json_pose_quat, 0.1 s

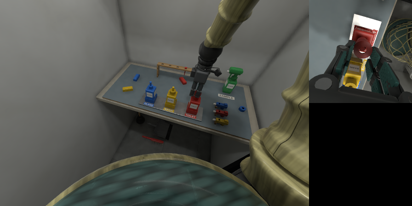R 537 -342 188, 0 0 -100, -82 57 0, 36. Camera 126 -18 644, 63 -15 -76, -22 -97 0
{"arm": {"position": [0.537, -0.342, 0.188], "rotation": [0.001, 0.461, -0.887, 0.001], "gripper": 0.036}}

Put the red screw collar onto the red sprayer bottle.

{"arm": {"position": [0.538, -0.343, 0.175], "rotation": [0.000, 0.461, -0.887, 0.002], "gripper": 0.000}}
